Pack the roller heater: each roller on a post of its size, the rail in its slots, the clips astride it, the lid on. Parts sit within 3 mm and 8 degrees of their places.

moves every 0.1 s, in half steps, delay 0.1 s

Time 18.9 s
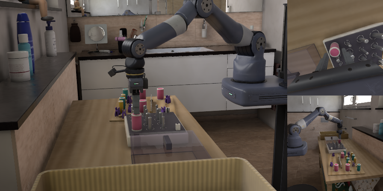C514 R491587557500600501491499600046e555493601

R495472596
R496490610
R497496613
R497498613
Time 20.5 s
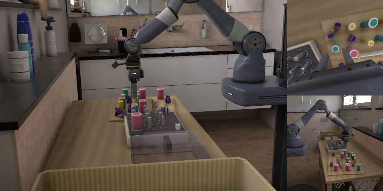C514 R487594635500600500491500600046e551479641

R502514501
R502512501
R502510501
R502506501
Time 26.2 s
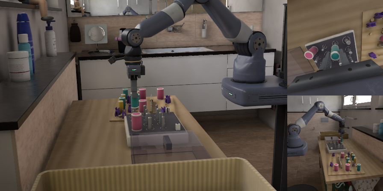C514 R489581585500600500491500600029e556480616

R502498504
R502500504
R501506503
R499516502
R501526503
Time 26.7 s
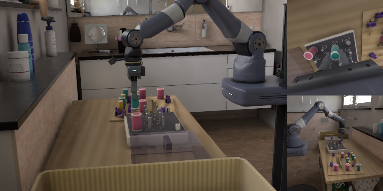C514 R489582585500600500491500600029e556481616

R501534503
R503540502
R503540502
R503532502
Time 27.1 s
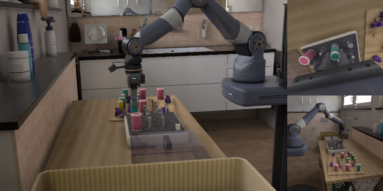C514 R489590585499600499491501600029e553484615

R503524502
R503512502
hold
hold
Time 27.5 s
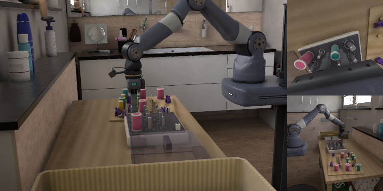C514 R488595585500600500491500600029e552487614

R502498501
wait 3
R501498503499500502510
R501498503499500502509
R502498501500500500500
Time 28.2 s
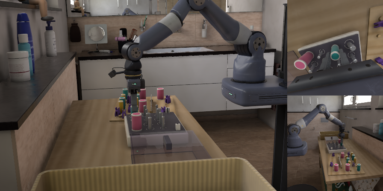C514 R488595585500600500491500600029e552487614

hold
hold
hold
R503478502
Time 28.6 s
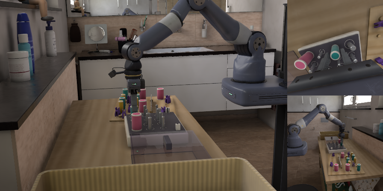C514 R488595585500600500491500600038e552487614

R504456505
R500432516
R495426535
R485444566
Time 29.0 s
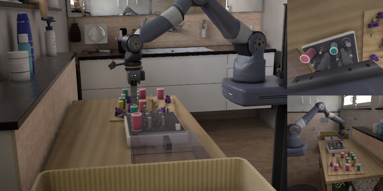C514 R488584587499600500491500600038e554483616

R478474594
R472492612
R472498612
R473498610
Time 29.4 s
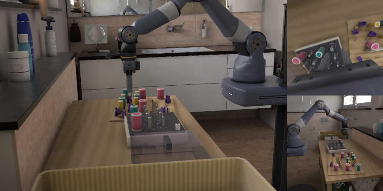C514 R483579607500600499491501600038e554478626

R473500610
R474504608
R475510606
R474520604
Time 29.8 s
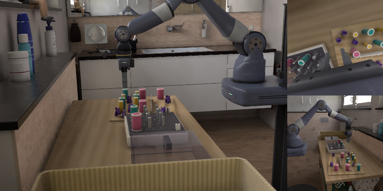C514 R477580630500600499491501600038e551479638

R473534601
R478552585
R485562563502500501500
R493554535
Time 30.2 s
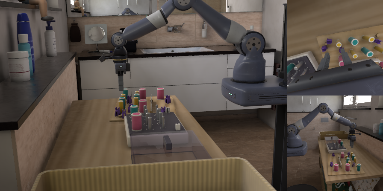C514 R471589650500600499491501600038e545486648

R498540515
R501524503
R503516499
R503512499
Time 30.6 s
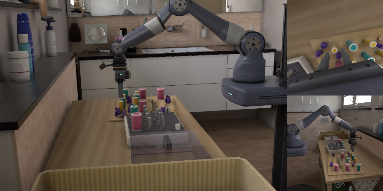C514 R470597653500600500491500600038e542492650

R503510499
R502506501
hold
hold
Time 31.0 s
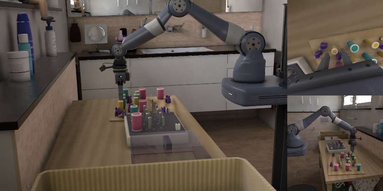C514 R470599653500600500491500600038e541493650

hold
hold
hold
R501498498
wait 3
R503502499
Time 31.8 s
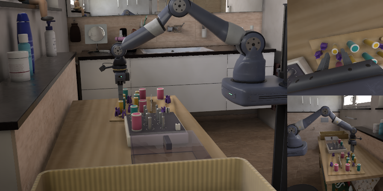C514 R470599653500600500491500600038e541493650

R501506498
R501508498
R501508498
R501510498
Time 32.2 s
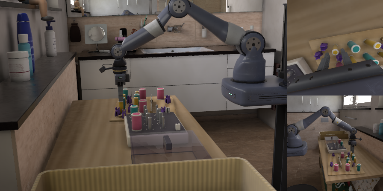C514 R470601653500600500491500600038e541494650

R501510498
R502510501
R502510501
R502510501
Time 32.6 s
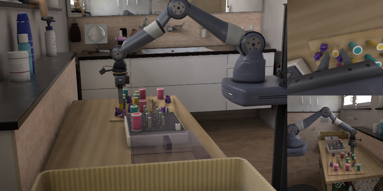C514 R470603652500600500491500600038e540495650

R502510501
R502510501
R502508501
hold
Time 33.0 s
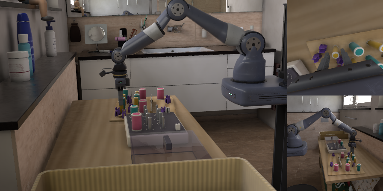C514 R470606652500600500491500600038e539497650

hold
R503500499500500500479
hold
hold
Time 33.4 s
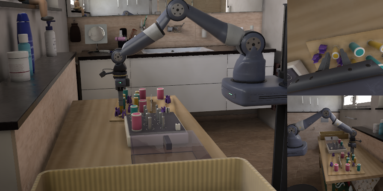C514 R470606652500600500491500600030e539497650

R502498501
hold
hold
R502498501500500500494
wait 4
R500478500
R501454498
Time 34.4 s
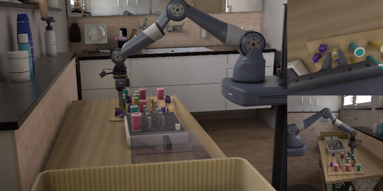C514 R470606652500600500491500600022e539497650

R505428489
R508412475
R513408452
R518422432
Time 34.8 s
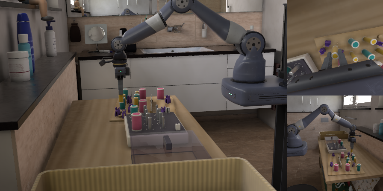C514 R471590648499600500491500600022e544489648

R522438415
R524456407
R527472399
R529482396
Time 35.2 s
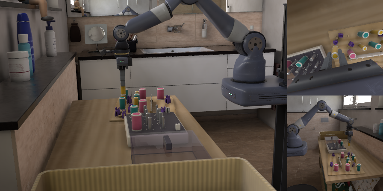C514 R476578629500600500491500600022e550480640

R526490396
R527496395
R527500395
R527500395
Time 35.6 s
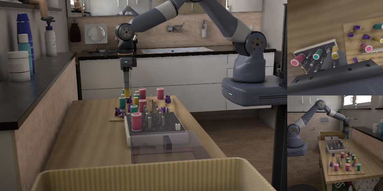C514 R481576606500600500491500600022e553478628

R528500393
R526500396
R525502401
R524504411
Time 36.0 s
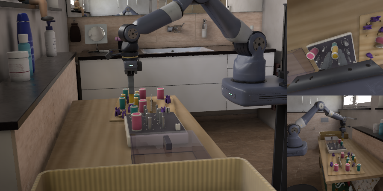C514 R487577583500600501491499600022e556480617

R518506436
R511506462
R506508483
R503510495
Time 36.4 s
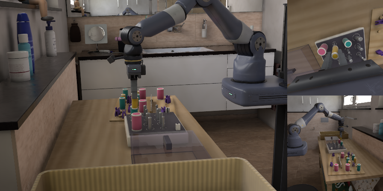C514 R490579570500600500491500600022e557484609

R502510501
R502510504
R502506504
R501502503
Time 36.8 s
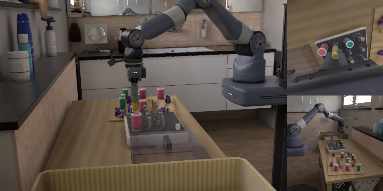C514 R490581570500600500491500600022e556485609

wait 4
R502498504
hold
R502496504
hold
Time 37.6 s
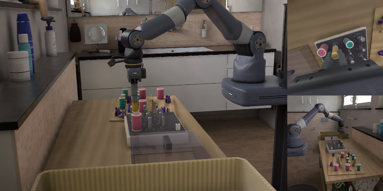C514 R490582570500600500491500600022e556485609

hold
hold
R502508501
R502518501
R502526501
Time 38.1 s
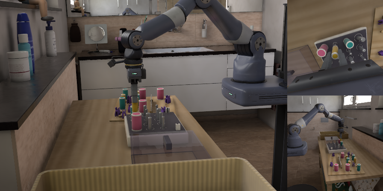C514 R490583570500600500491500600022e556486609

R502532501
R502538501
R503542502
R503534502
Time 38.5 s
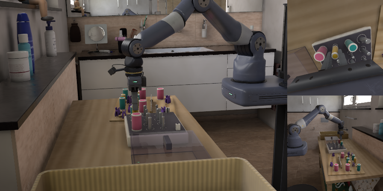C514 R490591570500600500491500600022e554489607

R502522501
R502508501
hold
hold
R502500501500500500510
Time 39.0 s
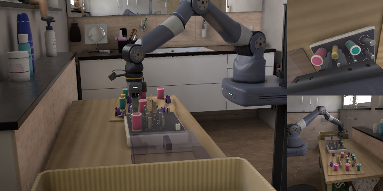C514 R490595570500600500491500600022e553492607

R502500501500500500509
hold
hold
hold
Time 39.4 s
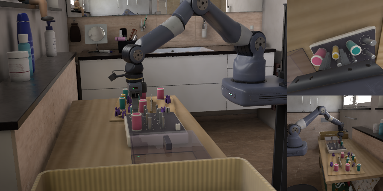C514 R490595570500600500491500600031e553492606

hold
R502478504
R501456505
R501434517
R504428535500500500523
R508444568
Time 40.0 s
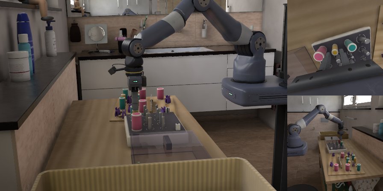C514 R490587571500600500491500600031e555487608

R512474596
R511488612
R511492612
R511494612
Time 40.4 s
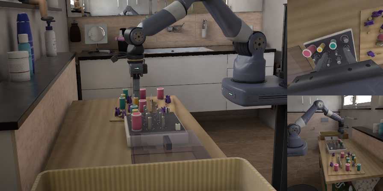C514 R491580589500600500491500600054e558477619

R511498612
R511500612
R512502611
R512504611
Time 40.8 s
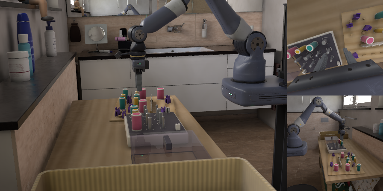C514 R493579613500600500491500600054e560471631

R511510612
R510520607
R510532602
R509548590
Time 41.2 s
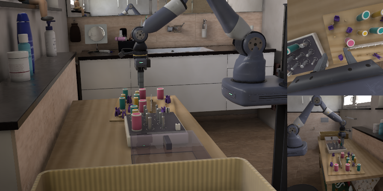C514 R495582637500600500491500600054e561469642

R508558568
R506554541
R503540518
R501526505
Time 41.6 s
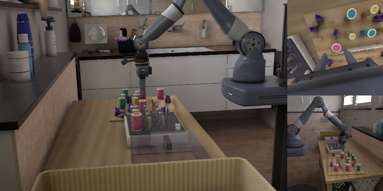C514 R497593652500600500491500600054e556473650

R502518501500500500500
R501512498
R503510499
R502506501
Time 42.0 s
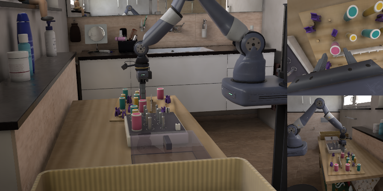C514 R497598653500600500491500600054e553476650

hold
hold
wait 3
R501498498
hold
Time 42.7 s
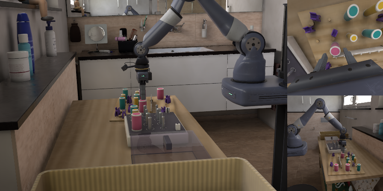C514 R497599653500600500491500600054e553477650

hold
hold
R502502501
R502506501
R500510500
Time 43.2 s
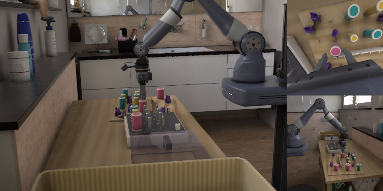C514 R496600653500600500491500600054e553477650

R500510500
R502510501
R502510501
R502510501
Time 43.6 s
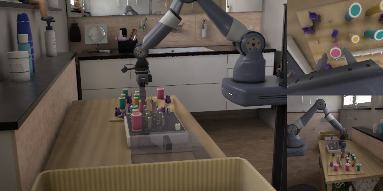C514 R496602653500600500491500600054e551478650

R502510501
R502510501
R502510501
R503510499
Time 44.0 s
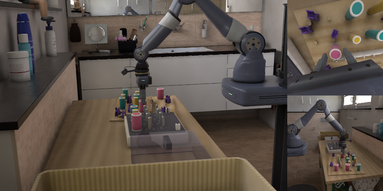C514 R496605653500600500491500600054e550480650

R503508499
hold
R502500501
R502498501500500500478
